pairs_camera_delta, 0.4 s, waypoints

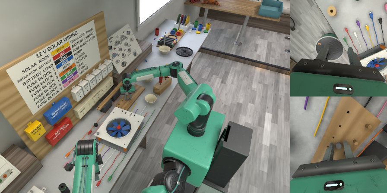R -139 18 1590, -1 71 70, -98 14 -16, 29. L -236 359 925, -1 72 70, -36 -65 67, 56. Base. Camera 1160, 1 -71 -70

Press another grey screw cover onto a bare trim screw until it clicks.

R: position x=+0 y=+0 z=+0 rotation rx=+0.0 ry=-0.1 rz=+0.1 grip=-29 | L: position x=+0 y=+1 z=-1 rotation rx=-0.2 ry=+0.1 rz=+0.0 | base forward=+0 left=+0 turn_left=+0.0
